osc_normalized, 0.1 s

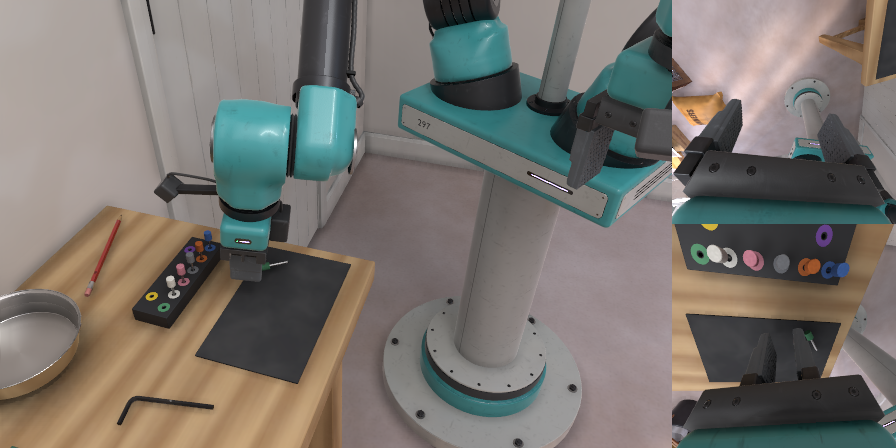R 698 6 50, 2 -16 -99, -69 -72 10, 24. L 572 387 293, 0 0 -100, 0 -100 0, 94. Camera 982 490 538, -53 -59 -61, -74 67 0

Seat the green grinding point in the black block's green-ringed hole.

[-0.087, -0.005, 0.003, 0.149, 0.171, 0.090, 0.49, 0.000, 0.000, 0.000, 0.000, 0.000, 0.000, -1.00]
